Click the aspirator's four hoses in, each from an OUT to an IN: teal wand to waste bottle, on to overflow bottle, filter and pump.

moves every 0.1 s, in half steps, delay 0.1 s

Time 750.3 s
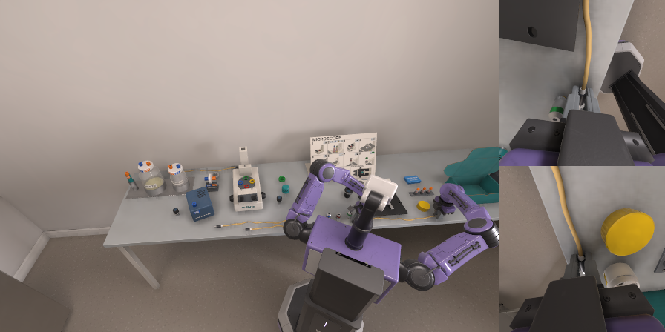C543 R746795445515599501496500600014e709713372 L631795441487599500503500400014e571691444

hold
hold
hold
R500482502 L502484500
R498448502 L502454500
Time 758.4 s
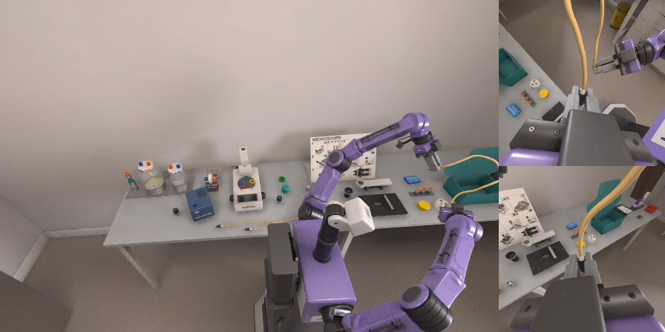C543 R690710400548548574588480456014e606686302 L679681426547574452424506436014e595697463

L498498500 B431502499
B428502500
B426502501
B426501502
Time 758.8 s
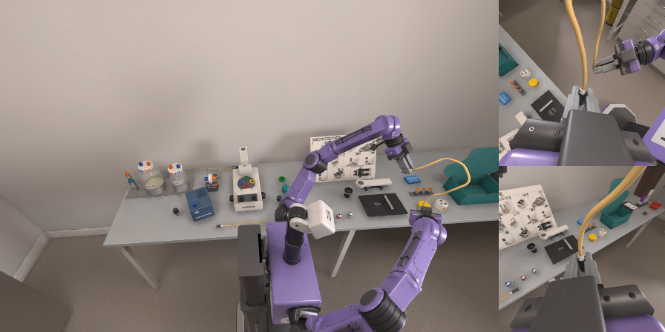C543 R661710398548548573587480456014e576686300 L649681425546574452423506436014e567697462

B425501503
B425501502
B426501502
B427501503
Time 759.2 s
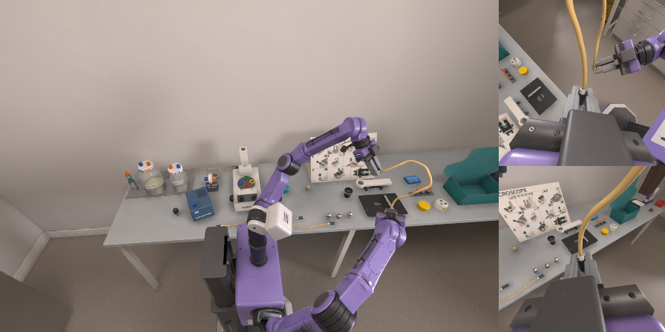C543 R628710397548548573587480456014e544686300 L617681424546574452423506436014e535697461

B429501503
B431501502
B434501502
B437500503
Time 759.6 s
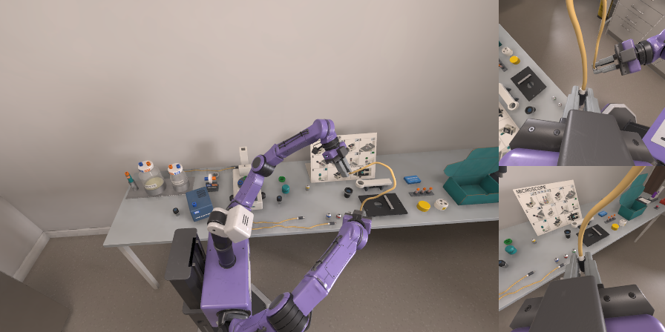C543 R598710397548548573587480456014e514686299 L587681423546574452423506436014e504697461

B441500503
B445500501
B450500500
B455500501
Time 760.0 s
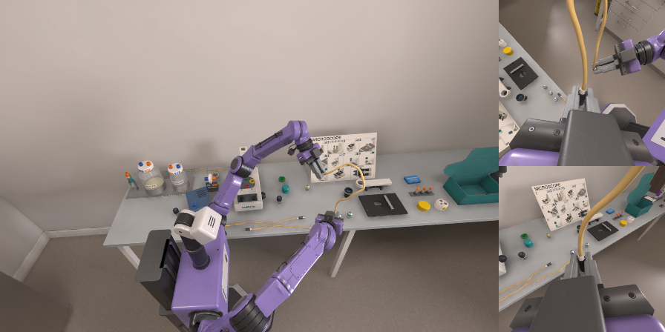C543 R573710397548548574587480456014e488686299 L561680423547574452424506436014e478697460

B460500501
B466500501
B472500501
B478500500
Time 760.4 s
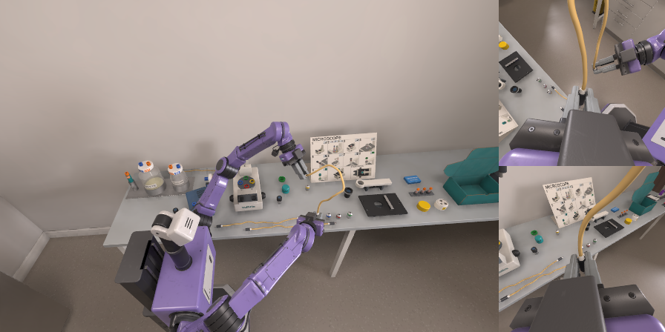C543 R557710396548548574587479456014e471686298 L545680423547574452424506436014e461697460

B484500500
B491500499
B497500500
B500500502
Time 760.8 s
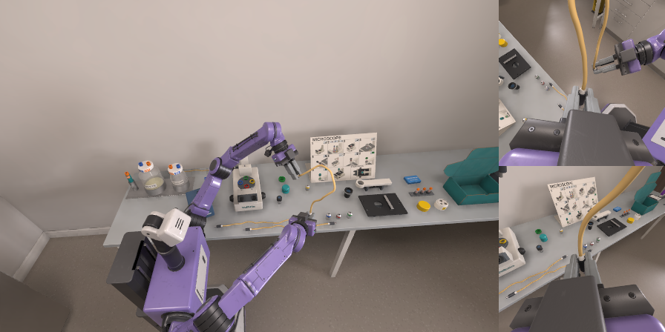C543 R550710397548548574588479456014e464686298 L539680423547574452424506435014e453697460

B500500507
B500500514
B500500521
B500500528
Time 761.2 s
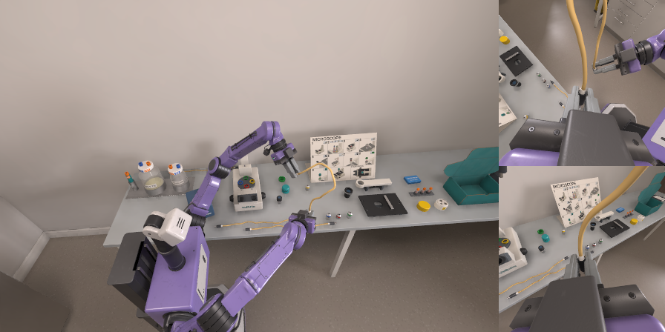C543 R550710401545548575589480459014e465686300 L537681427548574454426506433014e451697461

L500500504 B500500533
R500500502 B500500539
R498500502 L498500502 B500500544
B500500550
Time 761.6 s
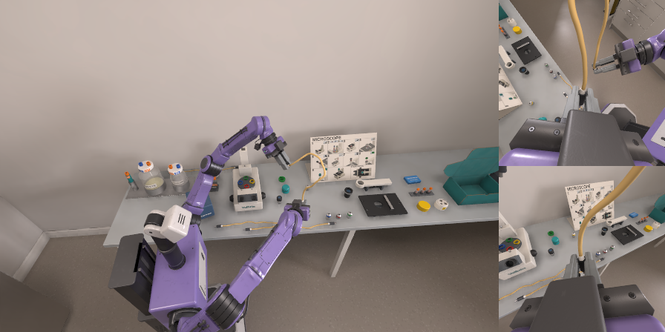C543 R544710416537548580593480469014e470686306 L529681442553574459433506426014e440697465

R498500502 B500500555
B500500559
B500500563
B500500567
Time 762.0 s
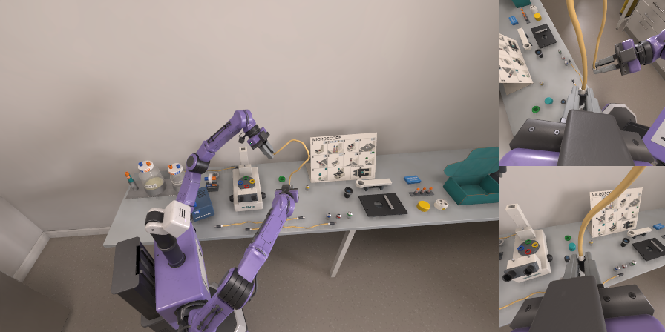C543 R530710443522548585597480487014e479686322 L511681464560574469448506415014e417697471

R498498500 L498498500 B500500571
B500500575
B500500578
R498500500500498500500 L498500500 B500500580
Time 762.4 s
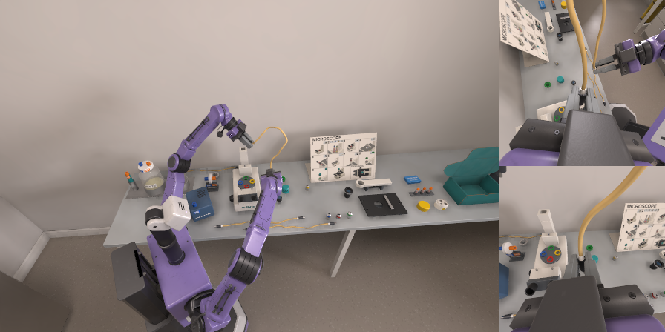C543 R511710466505548588598480505014e484686335 L488681483564574481466506406014e398697472

B500501582
B499501585
B499501586
B500501587
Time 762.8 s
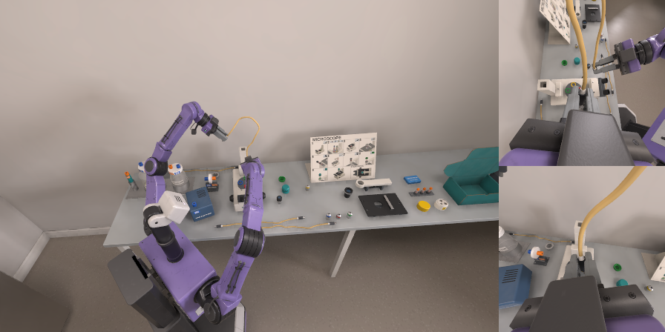C543 R481711490483548586593480530014e487686355 L455681501567574498490506401014e370697468

B500501588
B500501588
B500501587
B500501587
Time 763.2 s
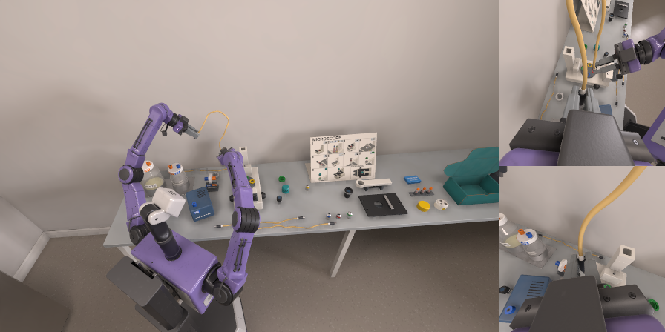C543 R444711506461548579582480553014e484686378 L415681510565574515516506401014e343697457

B499501586
B499501584
B500501582
B500501580
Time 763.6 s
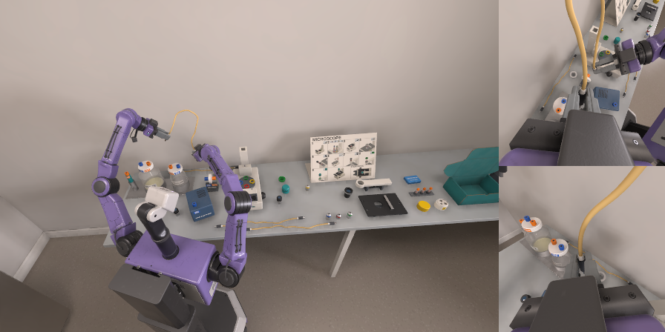C543 R405711512443548566566480572014e476686398 L376681508559574531540506408014e319697439

B499501576
B499501573
B499501570
B500501567
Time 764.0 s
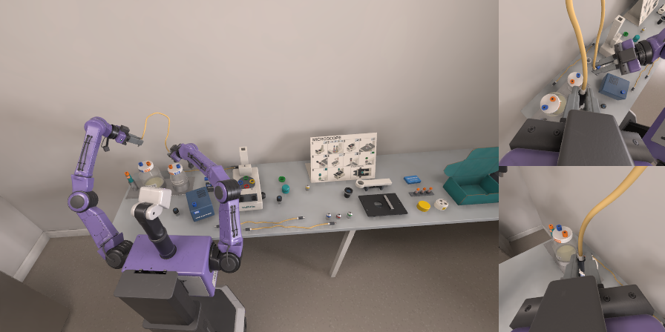C543 R371710509429548552549480585014e465686414 L343681499551574543559506420014e303697418

B499501562
B499501557
R502498500 B499501552
B500501548
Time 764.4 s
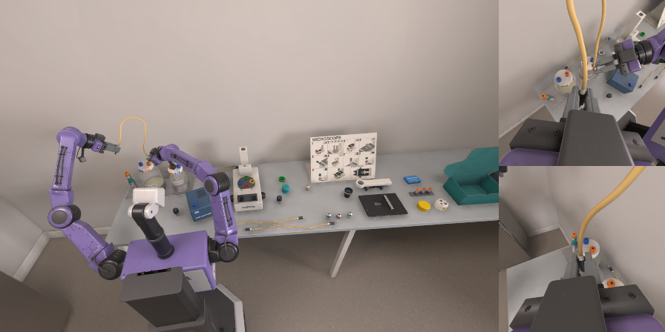C543 R344711501421548538533480592014e453686425 L318681486542574552573506432014e293697398

B500501542
R502500502 L502500502 B499501537
B499501531
B499501526
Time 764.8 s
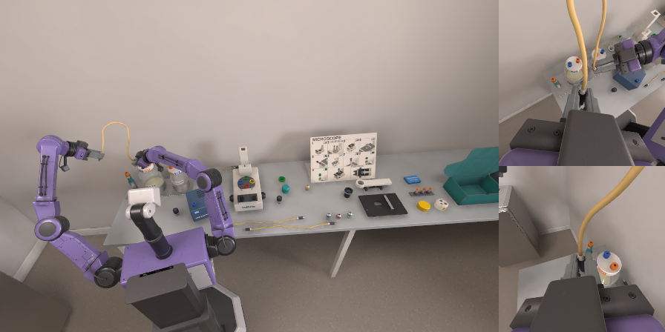C543 R327711493417548528521480596014e444686431 L303681476536574557580506441014e289697384

L504498500 B500501520
R502500500 L502500502 B500501514
R504500502500502500500 B500501507
R504500502 L502500502
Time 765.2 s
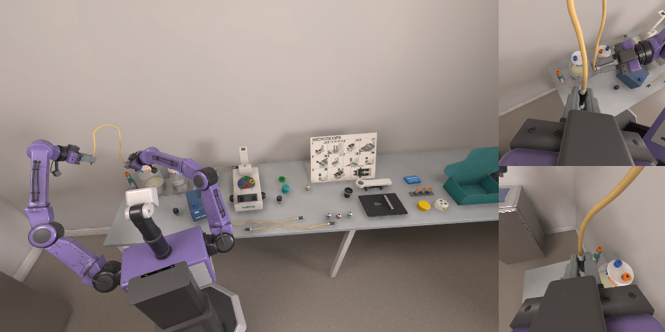C543 R319710489416548524516480597014e439686434 L297681470533574559584506446014e287697377

hold
hold
L500500500
hold
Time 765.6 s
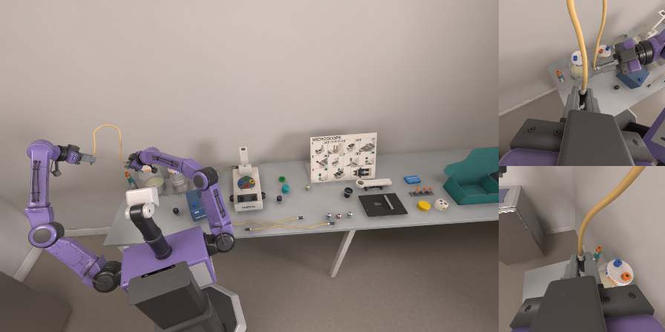C543 R320710489416548525517480596014e439686434 L298681470532574559584506446014e287697377

hold
hold
R502502508500504504500 L498518516506498496500 B500500500
R500506520500508508500 L492542532512496492500
R500510534500514514500 L485568554520492488500
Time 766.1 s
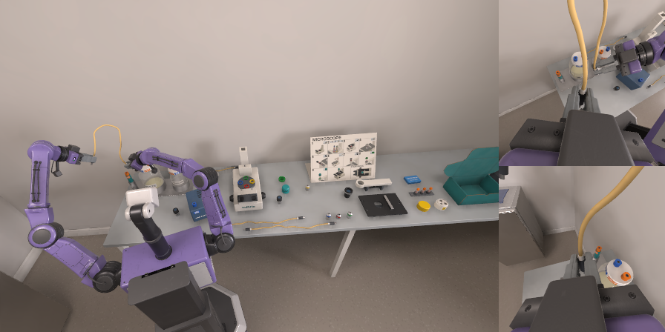C543 R320711490415546526519480596014e439686434 L297683472533572561584506447014e285699376

R497512542498518516500 L481584566526490486500
R499514548498520520500 L481592574528488484500
R501516550498522520500 L481594574530488482500
R503516552498522522500 L481594574530488482500
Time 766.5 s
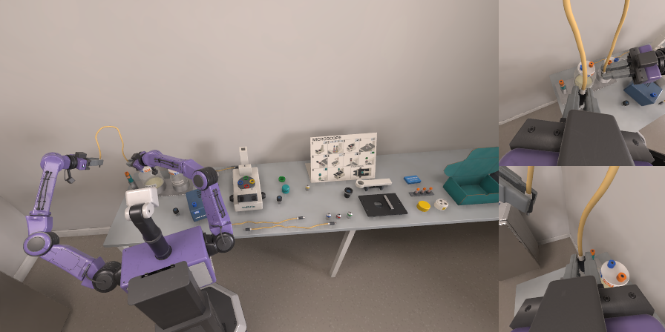C543 R320713497414539534530483594014e439687435 L294696483535560572588506452014e278707373

R503514552498522522500 L479596576530488482500e464570493
R503516554498522522500 L479596576530488482500e472566502
R501516554498524522500 L479596574530488482500e476566506
R501516554498524522500 L479594574530488482500
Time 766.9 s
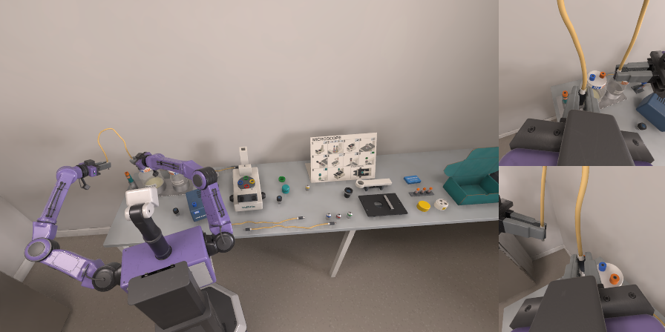C543 R320716506415528545544490589014e438689437 L291713496535543583591505459014e272718372

R501514552500522522500 L479594574530488482500
R497520550500520520500 L479594574530488484500
R491526550500518516500 L481592572528488484500
R483528546498514512500 L487582568522490488500
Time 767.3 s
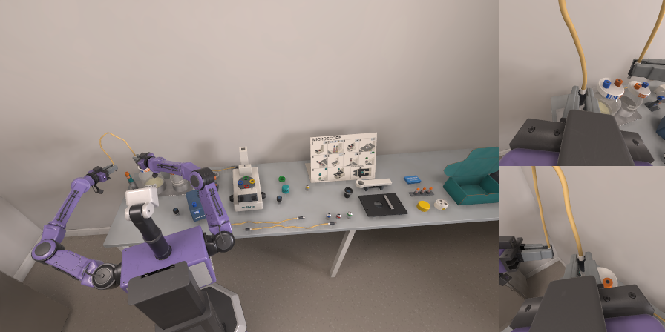C543 R320719515419518556556497583014e434692439 L288729509532524592594502466014e269729375

R477528538500510508500 L495570562516494490500
R478524528 L501552550
R484518518500502502500 L507536538504498498500
R488512510 L508522526
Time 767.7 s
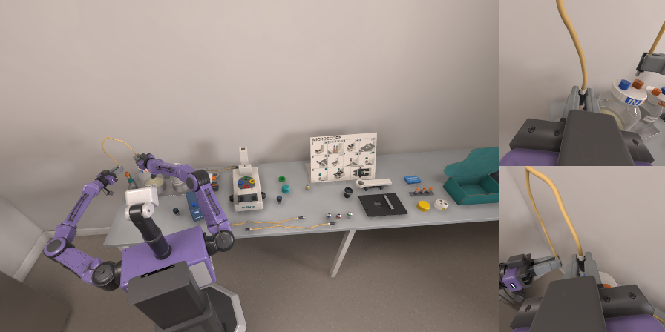C543 R316724522421514560561500580014e427697442 L287741519530514594595500469014e271739383

R494506504 L506512516
R496504502 L504506508
hold
hold
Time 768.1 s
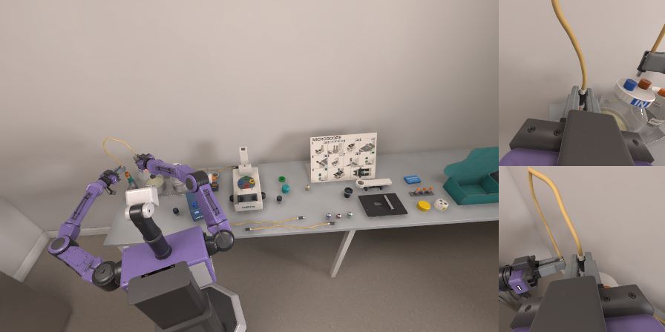C543 R315725523421515560561500580014e426700443 L288743522530514595595500470014e272741386

L500500500
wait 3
R502508502 L502508504
R502516506500502500500 L502516508
R502520506 L502520508500500498500
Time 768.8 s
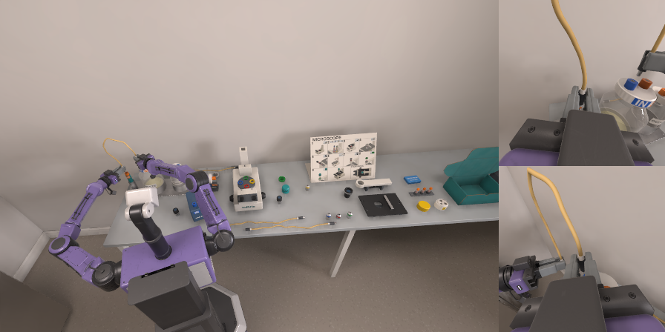C543 R315726523421515560561500579014e426700443 L288744523530514594595500470014e273742387

R502518506 L502518506
R502516502 L500516502
R502514500 L500514500
R498520502 L500520502
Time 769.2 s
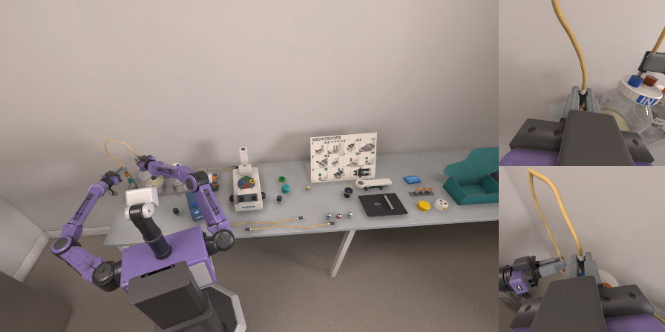C543 R315729524422515561561500579014e425702444 L288748523530513594595499470014e273744388

R496526506498500498500 L498526506498500500500
R494534510 L496536508
R492544514496500496500 L492548512494500502500
R490548516496500494500 L492550514
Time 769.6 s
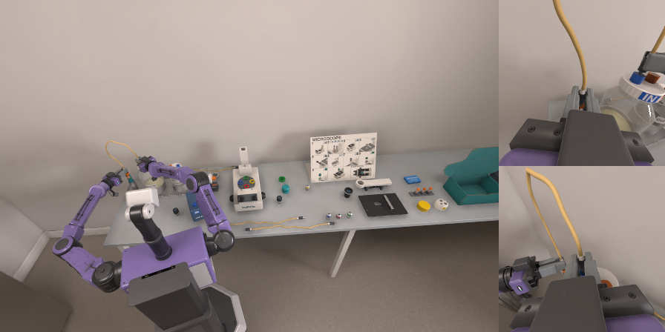C543 R315731524422514561561500579014e425703445 L288749524530512595595500470014e273745388

R488552518 L492554516
L492554516490500500500
R488550518
hold
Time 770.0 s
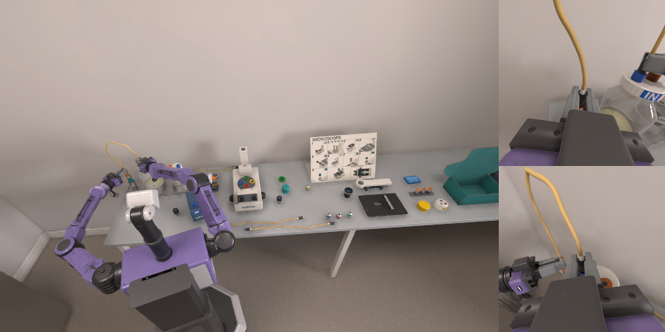C543 R315732524422514561561500579014e424705447 L288750524529512595596500470014e274748389

L492546514490502502500
hold
hold
hold
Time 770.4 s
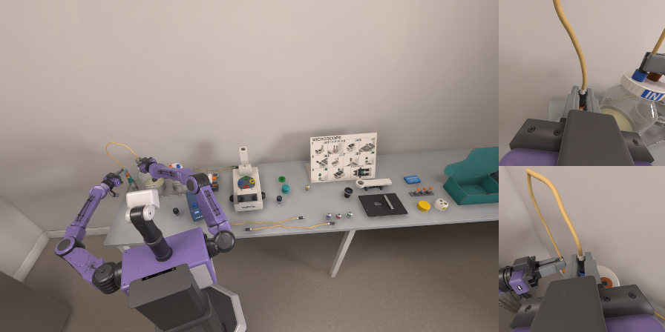C543 R315732524422514561561500579014e424706447 L287751524530512595595499470014e274748390

R492530512494500494500 L496534510492500502500
R494520508496500496500 L498522506494500502500
R498510504 L500512502496500502500
R500502500498500498517 L502502498498500500517
R500500498 L502500498
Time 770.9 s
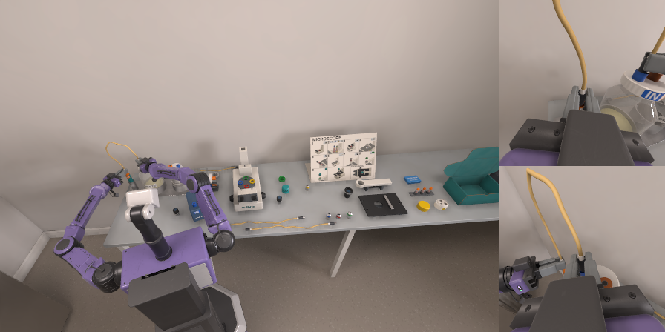C543 R315732524422514561562500579014e425704446 L288751524530512595595500470014e273747389

hold
hold
R506496494 L500496492
R520494484 L494496478
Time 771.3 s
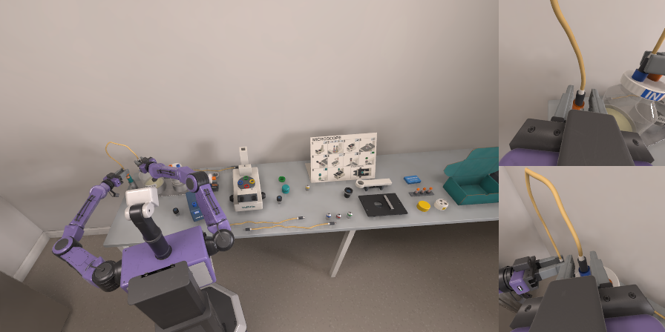C543 R315732524422515561562500579031e425703445 L288750524530513595595499470031e273746388

R540490473 L489492456498502502500
R561476457500496496500 L497484434496504506503
R575468449498494490500 L513482422490506510500
R585454449496490478500 L543486431480508514500e485442446
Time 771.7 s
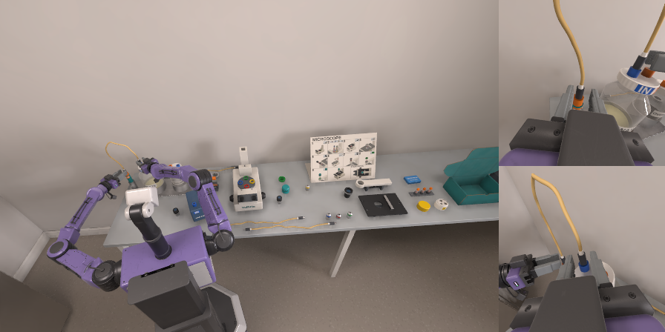C543 R322730519422516560561500579031e435694442 L287749515530515594595501469034e269741378

R591448453494486468500 L569492445474512520500e496430466
R595440457495482462500 L585496455468512524500e508422488
R597438459493480460500 L589498459468514526500
R597436459493480458500 L589498459466512526500
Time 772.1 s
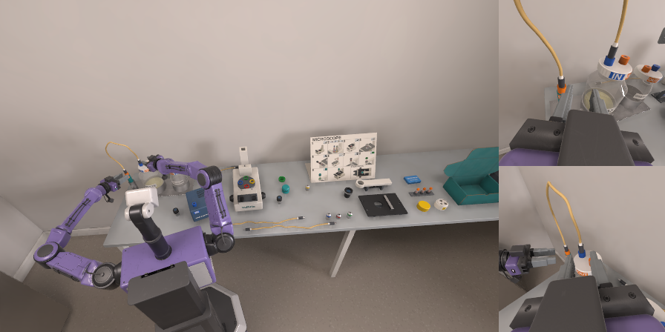C543 R336722511421529554555492583031e445685435 L296747507534530589593505463034e268732374

R597436457493480458500 L587498459466514526500
R597438457493480456500 L587496457466512526500
R599440459493480458500 L587496457468514526500
R601448459493480458500 L587494457468514526500
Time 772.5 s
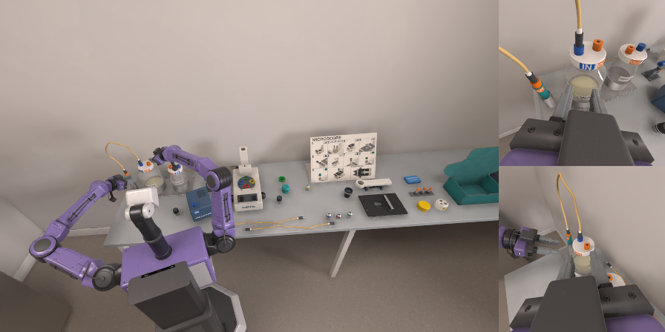C543 R352711504425550543541484590031e457680426 L312747499534552578588511455034e272720375

R603456459493480458500 L587494457468514526500
R603470459491480456500 L587494457466512524500
R603482459493480456503 L587494457466512524500
R601498459493480456500e530502490 L587494457468514524500e553450539
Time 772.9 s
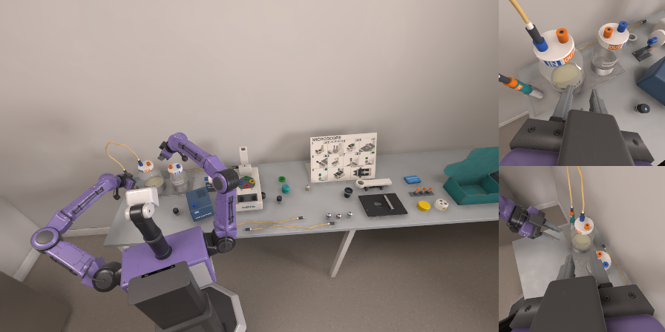C543 R370703497435569532525480595031e464678421 L327746492530571564583514445034e279710379

R603510459493480458500e542510503 L585492457468514526500e557452539
R603524459493482458500e554520515 L585492457468514526500
R605536462493482458500e562528525 L585492455468514526500
R605552462493480456500e564536529 L587492455468514524500
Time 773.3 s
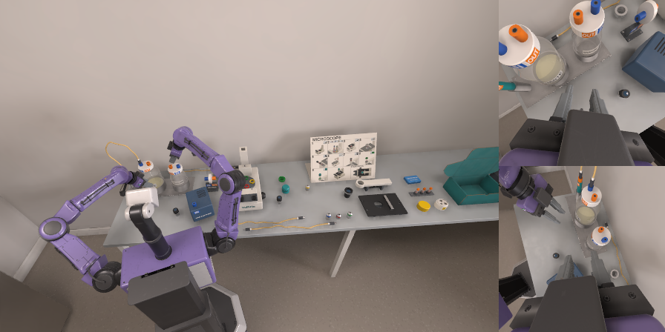C543 R387704489451584522509479597034e472679420 L341744484522586546576515436034e289701386

R605562462493480456500e566542533 L585490455468514524500
R605568460493480456500e566548533 L583490455466514524500
R605572462493482456500e566552533 L583490455466514526500
R607572462493480458500e562556531 L585490455468514526500
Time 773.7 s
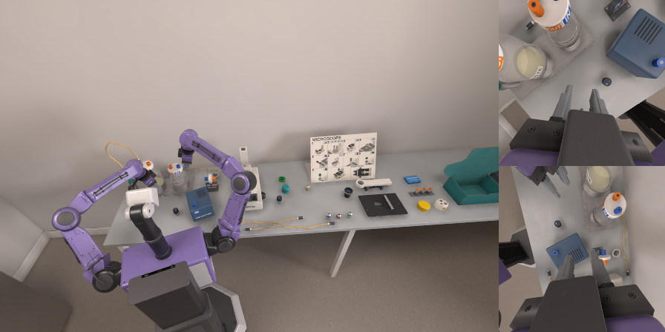C543 R405714482472595514492483598034e484686425 L356743476512596527568512428034e303693392

R607574462491480458500e558560527 L583488457468514526500
R605572462491480458500e554562525 L581488457468512524500
R601568465493482458500e548554515 L577488459470512522500
R584558471495484464500e538538505 L565490465476510520500
